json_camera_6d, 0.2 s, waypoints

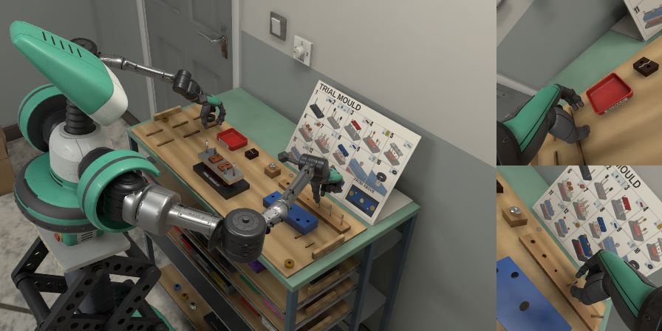R 217 91 1608, 1 78 62, 54 -53 66, 9, tips 15 30 125, 15 63 126, 6 44 74, -10 40 66, -21 39 60. L -129 -153 1930, -1 79 61, -80 36 -48, 38, tips 15 -20 125, 24 -73 125, 6 -73 125, -10 -40 66, -22 -39 59. Base. Camera 1121, 0 -79 -61
{"right": {"position": [0.217, 0.091, 1.608], "rotation": [-0.844, -0.329, 0.424, 0.537, -0.529, 0.657], "gripper": 0.009, "thumb": [0.015, 0.030, 0.125], "index": [0.015, 0.063, 0.126], "middle": [0.006, 0.044, 0.074], "ring": [-0.010, 0.040, 0.066], "little": [-0.021, 0.039, 0.060]}, "left": {"position": [-0.129, -0.153, 1.930], "rotation": [0.604, 0.488, -0.630, -0.797, 0.363, -0.483], "gripper": 0.038, "thumb": [0.015, -0.020, 0.125], "index": [0.024, -0.073, 0.125], "middle": [0.006, -0.073, 0.125], "ring": [-0.010, -0.040, 0.066], "little": [-0.022, -0.039, 0.059]}, "base": [0.000, 0.000, 0.000]}

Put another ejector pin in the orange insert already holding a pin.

{"right": {"position": [0.217, 0.095, 1.611], "rotation": [-0.848, -0.325, 0.419, 0.530, -0.532, 0.661], "gripper": 0.009, "thumb": [0.015, 0.030, 0.125], "index": [0.015, 0.063, 0.126], "middle": [0.006, 0.044, 0.074], "ring": [-0.010, 0.040, 0.066], "little": [-0.021, 0.039, 0.060]}, "left": {"position": [-0.129, -0.153, 1.930], "rotation": [0.596, 0.491, -0.636, -0.803, 0.356, -0.478], "gripper": 0.038, "thumb": [0.015, -0.020, 0.125], "index": [0.024, -0.073, 0.125], "middle": [0.006, -0.073, 0.125], "ring": [-0.010, -0.040, 0.066], "little": [-0.021, -0.039, 0.058]}, "base": [0.000, 0.000, 0.000]}
